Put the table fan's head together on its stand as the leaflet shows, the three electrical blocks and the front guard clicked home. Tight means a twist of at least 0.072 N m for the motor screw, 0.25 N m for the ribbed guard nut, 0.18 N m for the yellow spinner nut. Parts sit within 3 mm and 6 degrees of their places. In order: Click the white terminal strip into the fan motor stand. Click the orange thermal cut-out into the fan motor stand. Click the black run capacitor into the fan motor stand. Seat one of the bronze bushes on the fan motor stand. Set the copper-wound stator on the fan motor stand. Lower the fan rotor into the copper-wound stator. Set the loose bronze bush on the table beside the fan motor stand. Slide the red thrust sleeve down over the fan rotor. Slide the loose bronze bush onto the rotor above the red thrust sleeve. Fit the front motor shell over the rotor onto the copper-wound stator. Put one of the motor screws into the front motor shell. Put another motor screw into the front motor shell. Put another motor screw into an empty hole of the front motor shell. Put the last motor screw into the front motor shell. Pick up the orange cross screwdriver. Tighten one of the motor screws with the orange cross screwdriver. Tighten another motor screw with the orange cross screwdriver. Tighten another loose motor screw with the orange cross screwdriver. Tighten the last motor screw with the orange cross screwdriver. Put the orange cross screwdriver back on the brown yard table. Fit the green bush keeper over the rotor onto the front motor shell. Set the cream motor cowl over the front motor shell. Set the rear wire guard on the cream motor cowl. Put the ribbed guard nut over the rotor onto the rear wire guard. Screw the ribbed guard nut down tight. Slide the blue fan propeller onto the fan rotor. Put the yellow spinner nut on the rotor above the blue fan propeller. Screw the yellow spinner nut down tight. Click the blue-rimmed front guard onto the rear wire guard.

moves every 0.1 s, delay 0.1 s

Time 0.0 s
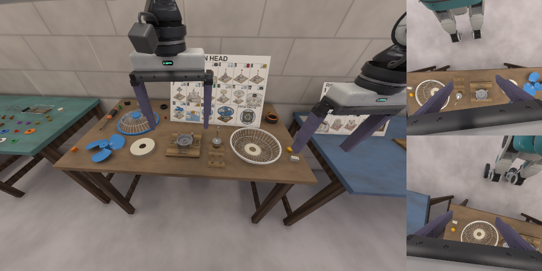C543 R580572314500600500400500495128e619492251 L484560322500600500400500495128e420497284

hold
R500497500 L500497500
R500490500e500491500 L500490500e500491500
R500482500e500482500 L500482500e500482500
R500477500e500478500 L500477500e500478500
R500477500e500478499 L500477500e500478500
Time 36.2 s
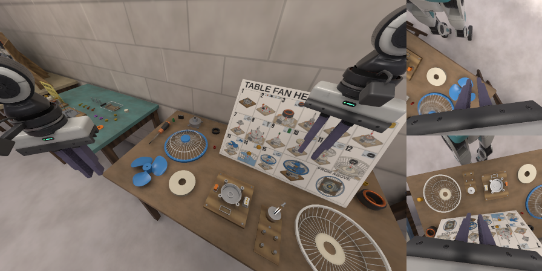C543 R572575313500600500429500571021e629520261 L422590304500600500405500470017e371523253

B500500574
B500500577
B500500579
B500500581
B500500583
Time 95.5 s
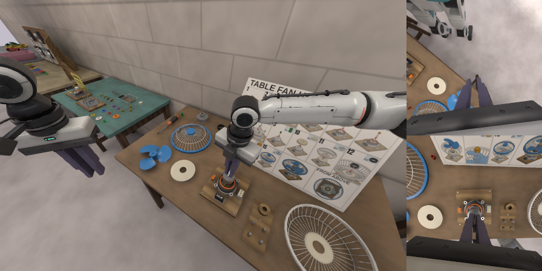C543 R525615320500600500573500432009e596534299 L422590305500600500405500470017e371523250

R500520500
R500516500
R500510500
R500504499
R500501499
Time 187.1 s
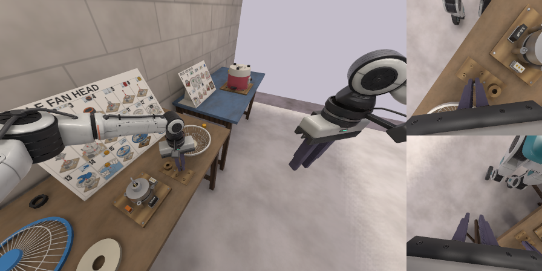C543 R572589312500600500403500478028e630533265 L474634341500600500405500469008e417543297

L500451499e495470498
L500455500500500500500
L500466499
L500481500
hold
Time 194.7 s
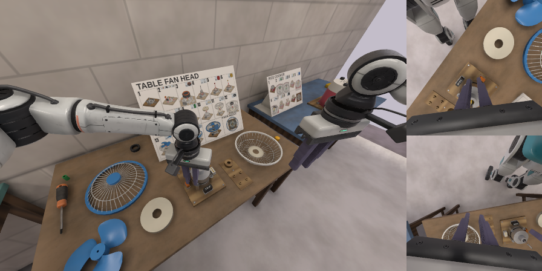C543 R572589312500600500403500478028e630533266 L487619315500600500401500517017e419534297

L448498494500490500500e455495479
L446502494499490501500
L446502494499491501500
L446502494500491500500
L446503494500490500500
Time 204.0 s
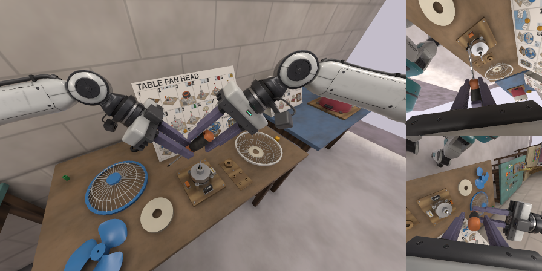C543 R496572318431572497428431496056e611535289 L491580318568574503495500600026e383532274

R500499500500500500460
R500500500500500500471
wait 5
L500500500500500500524
hold
hold
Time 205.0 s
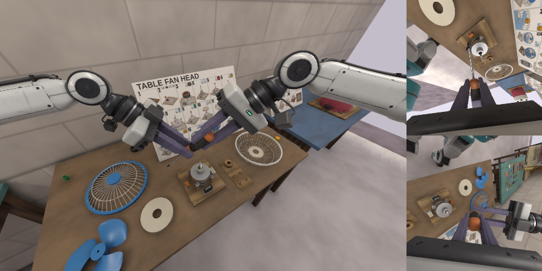C543 R496572318431572497428431496029e611535289 L491580318568574504495500600026e383532274

hold
hold
hold
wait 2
R500502497501485496500 L491490500
R500504494502469491500 L481480499
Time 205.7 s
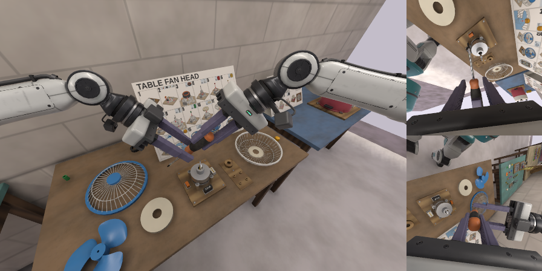C543 R496572318432573496427431494029e610535289 L491580318568574503495500600050e383532274

R498505494503464488500 L474477499500500503500
R499505495505464488500 L471481498499500506500
R502504495507464490500e455488520 L466490495499499510500e491489486
R502505496508464491500e457487515 L459501493499498513500e491488484
R502505498509464492500e459489511 L455510492499498515500
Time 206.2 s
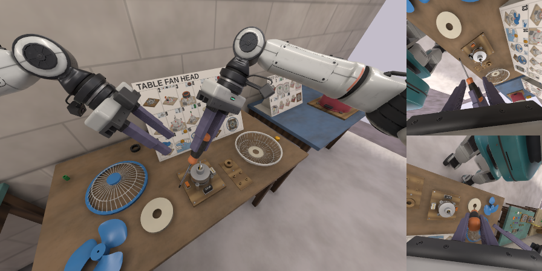C543 R497575315462586465438449441029e588533302 L475571316559581504494500600050e378529267

R501505499510464493500e461489508 L453516491499499517500
R501505501511464495500 L452518490498499517500
R501505501512464497500 L452518489498498517500
R501505502512464498500 L452519489499498517500
R500504503512464499500 L452518490499498518500
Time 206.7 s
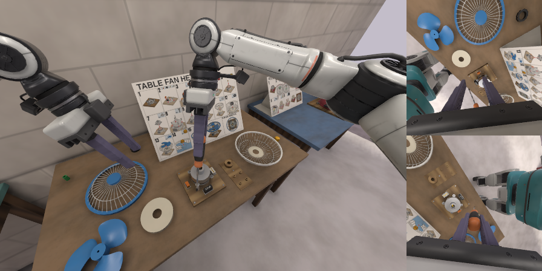C543 R497578315496595470488469406029e569528306 L449580311532595503490500600050e374527258

R498504503512464501500e491485498 L452517490498498518500
R497505503512464503500e499483497 L454516490498499517500
R498504503511464505500e505492498 L462514491498499514500
R497504503509464506500e509500499 L470511493498499511500
R497504503507464506500e509503500 L483505497499499506500
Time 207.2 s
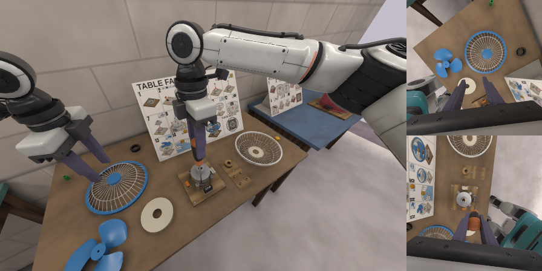C543 R496580317504600493553492416029e566522305 L425589305504600500487500599050e370528252

R496505502505465505500 L495501499
R497505500502464503500
R498504499501464501500
R498505500500464500500
R498505500500464500500e498504501
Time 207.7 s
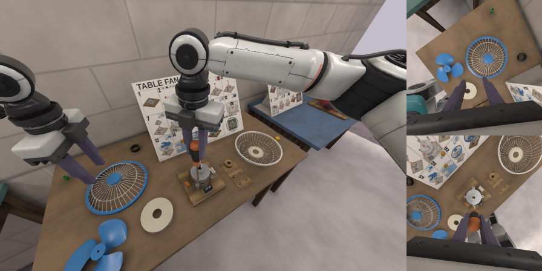C543 R495583317500600500597500474029e568527305 L423589305500600500486500599050e370529251

R499505500500464500500e498504501
R499505500500464500500e498505501
R499505499500467500500e499506501
R499505500500472500500e499505501
R500503500500483500500e502502500 L500500500
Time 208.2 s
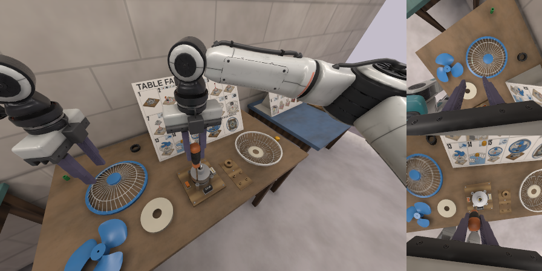C543 R494586317500600500595500532029e568529306 L423589305500600500486500599050e370529251

hold
R500500500500499500500
hold
hold
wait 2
R500504498
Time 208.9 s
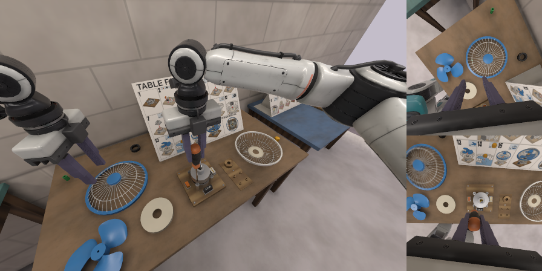C543 R494587317500600500591500541029e568529306 L423590305500600500487500599050e370529251

R499508497
R500509499
R500507500
R500505500
R500504500
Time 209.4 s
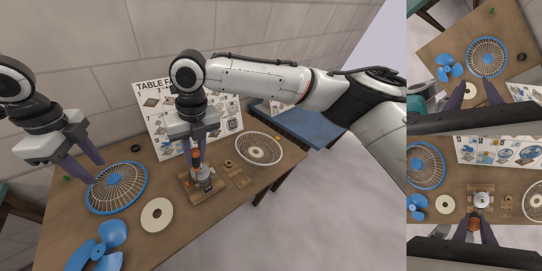C543 R494590317500600500591500541029e568531306 L423590305500600500486500599050e370529251

R500503500
hold
hold
R500502500500523500500
R500502501500546500500
R500502501500555500500e502495499
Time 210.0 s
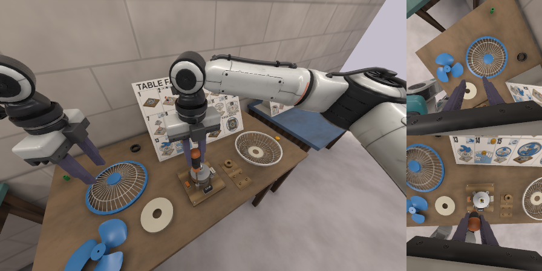C543 R494591317500600500596500529029e568532306 L423590305500600500486500599050e370529251

R501502501500556500500
R501502501500556500500
R501502501500556500500
R501502500500556500500e502494499
R501502500500556500500
